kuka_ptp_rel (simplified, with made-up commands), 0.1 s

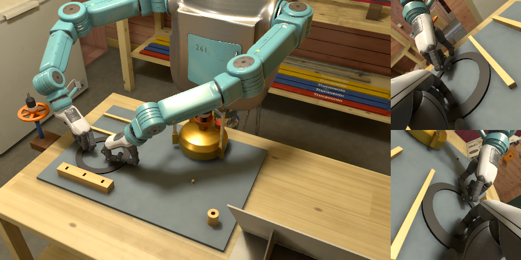R joints 88 46 -96 72 119 -51 -59, 571 -238 12, 0 0 -100, 34 94 0, 18, tips 17 24 106, 17 70 107, 6 44 75. L joints 90 -5 -102 42 117 -46 -43, 581 -95 12, 0 0 -100, -23 97 0, 18, tips 17 -24 106, 17 -70 107, 6 -44 74. Torso joints 285. Base. Camera 1205 430 792, -70 -32 -64, -43 90 1

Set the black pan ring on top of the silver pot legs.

R: PTP_REL {A1 -0.23, A2 -0.04, A3 -0.01, A4 -0.10, A5 0.03, A6 0.17, A7 -0.19}
R: GRIP(18.3)
L: PTP_REL {A1 -0.65, A2 -0.16, A3 0.98, A4 -0.53, A5 -1.05, A6 -0.30, A7 -0.21}
L: GRIP(18.0)
